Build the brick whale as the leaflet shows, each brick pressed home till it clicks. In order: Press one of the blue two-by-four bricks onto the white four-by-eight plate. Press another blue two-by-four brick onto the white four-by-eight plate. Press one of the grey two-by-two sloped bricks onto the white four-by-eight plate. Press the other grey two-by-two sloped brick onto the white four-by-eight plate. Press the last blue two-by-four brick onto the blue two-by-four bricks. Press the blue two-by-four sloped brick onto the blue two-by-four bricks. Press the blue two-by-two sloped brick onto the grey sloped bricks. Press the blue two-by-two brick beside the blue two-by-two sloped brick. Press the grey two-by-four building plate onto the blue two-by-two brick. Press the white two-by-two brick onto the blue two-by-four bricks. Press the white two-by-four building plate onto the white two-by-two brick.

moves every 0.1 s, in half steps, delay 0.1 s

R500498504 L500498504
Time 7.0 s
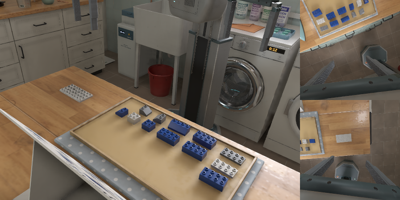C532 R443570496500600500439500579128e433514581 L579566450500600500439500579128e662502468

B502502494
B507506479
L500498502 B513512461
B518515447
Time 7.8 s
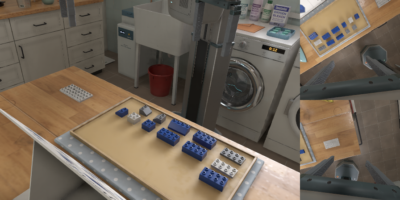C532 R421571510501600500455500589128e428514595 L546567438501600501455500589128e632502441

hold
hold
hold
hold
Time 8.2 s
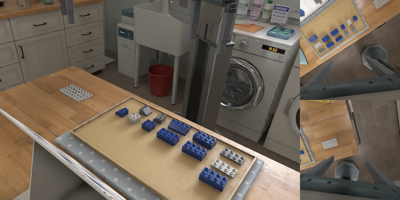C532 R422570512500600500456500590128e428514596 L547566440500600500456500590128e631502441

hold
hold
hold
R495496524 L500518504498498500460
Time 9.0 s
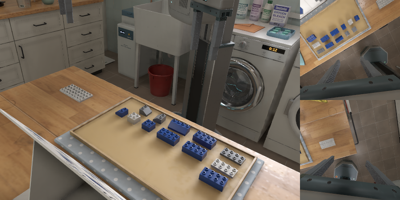C532 R417570521500600500456500590128e425515605 L544577438500600500451500587076e629506439

R451498630 L487632486498480502500
R451498630 L493624464498480502500
R455498626 L499608436498480500500
R462498606 L508576404500480500500
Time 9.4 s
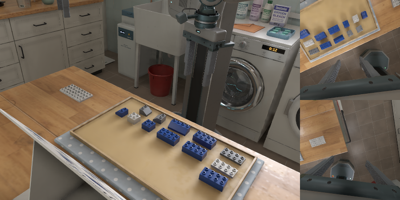C532 R409570541500600500456500590128e420516625 L543598433500600500442500581076e626513435

R471498581 L515544381498480500500
R482498551 L523520365498480500500
L524510363498482500500
R498498512500500500500 L525520367498482500500
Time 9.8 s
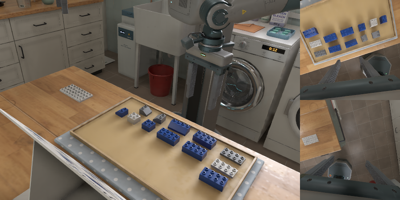C532 R405570551500600500456500590128e419517635 L546605413500600501433500574076e625516434

L521536381498482500500
L515550415498484500500
L508552454498488500500
L503536484496492500500
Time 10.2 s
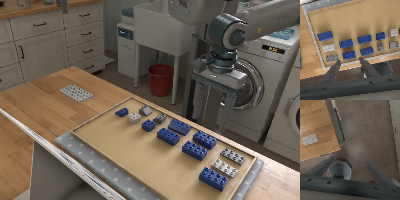C532 R405570552500600500456500590128e419517635 L548612397500600501427499568076e623523432

L502518498
hold
hold
hold
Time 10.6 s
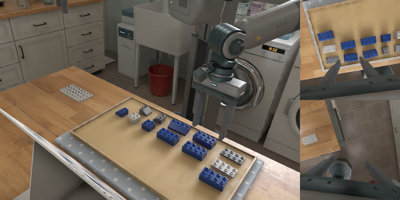C532 R405570552500600500456500590128e419517635 L548615396500600500425500566076e623524432

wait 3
R502498506 L502494504
L502494506
hold
hold
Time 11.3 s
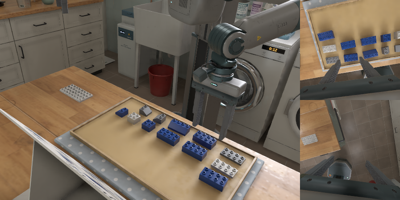C532 R405570552500600500456500590128e419517635 L548614397500600500425500566076e623523432

hold
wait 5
L496508500
L492520500502502500500
L490534500
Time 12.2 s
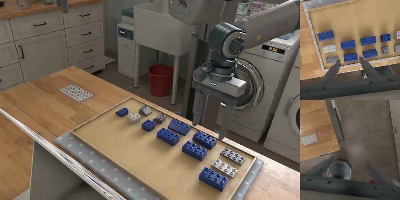C532 R405570552500600500456500590128e419517635 L548615396500600500425500567076e622525432

L492542502
L496540504
L500532504
L502520504
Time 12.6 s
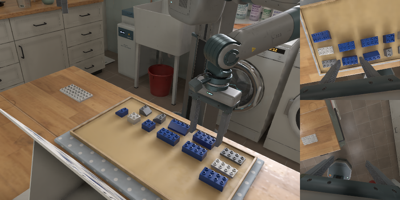C532 R405570552500600500456500590128e419517635 L547622396500600501426500567076e621530431

L502508502
hold
L500498502498502502474
hold
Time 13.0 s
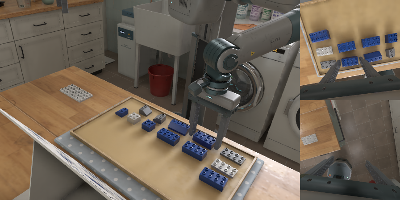C532 R405570552500600500456500590128e419517635 L547624396500600501426500567066e621531431

hold
L502496504500500500500
L502494504
L502476502
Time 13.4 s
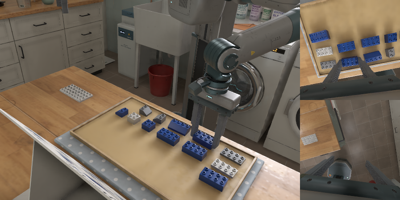C532 R405570552500600500456500590128e419517635 L547624397500600500426500568063e621530431

L496454506
L473434519
L446428538
L414444556500498500500
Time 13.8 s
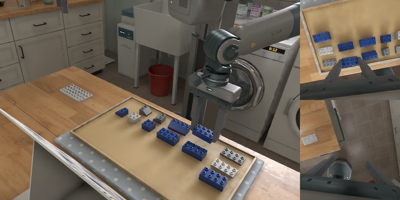C532 R405570552500600500456500590128e419517635 L543615399500600500426500568063e621530431

R500498502 L397466566
L387486573
L383496577500498500500
L381498579
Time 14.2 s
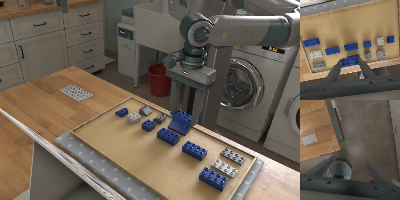C532 R405570552500600500456500590128e419517635 L526612409500600500425499567063e609550428

L381498579500498500500e372596495
L381498579e376562495
L381498577e376530493
L381498577e378512495
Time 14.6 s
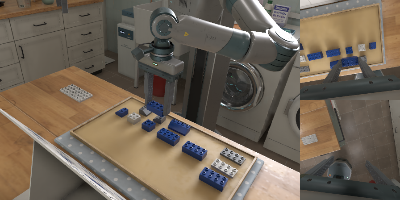C532 R405570552500600500456500590128e419517635 L506612421500600500425500566063e590562427

L381498577500498502500e378504499
L381498577e378496503
L383498577500498502500e376498509
L383498577e374492513
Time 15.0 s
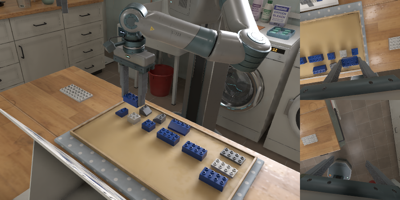C532 R405570552500600500456500590128e419517635 L487612433500600500424500565063e570562427

L383498577500498502500e373498521
L383498577e373490525
L383498577e373488531
L383498577e371490539
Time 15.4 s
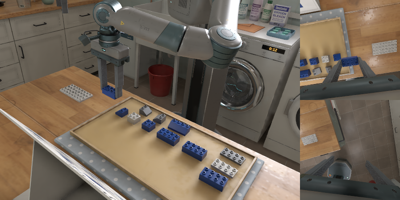C532 R405570552500600500456500590128e420517635 L468612445500600501424500565063e550561430

L381498577500498502500e372498549
L381498577e372500557
L383500577
L383500577498498502500
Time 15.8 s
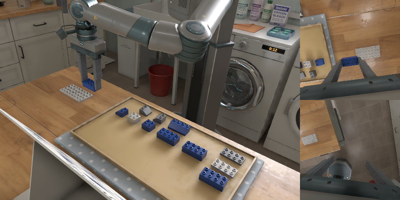C532 R405570552500600500456500590128e420517635 L448612457500600501423500564063e530560438

L385504577
L391520570498498502500
L403540564
L434554543
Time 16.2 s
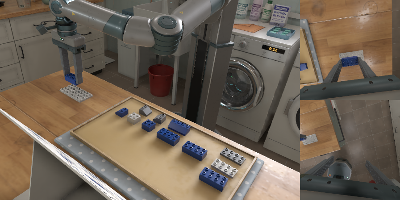C532 R405570552500600500456500590128e420517635 L430615468500600501422500563063e512561450

L465556523
L490540508
L500522502
hold
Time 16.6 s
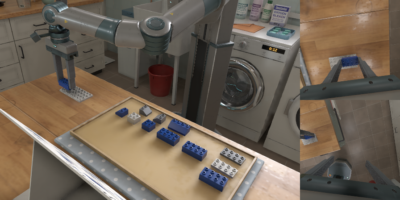C532 R405570552500600500456500590128e420517635 L425623471500600500422500563063e509564454

hold
hold
hold
hold
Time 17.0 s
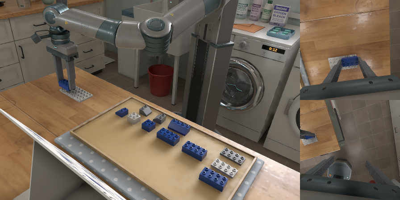C532 R405570552500600500456500590128e420517635 L425623471499600500422499563063e509564455

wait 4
L504506498500500498500
L504512496
L504514496
hold
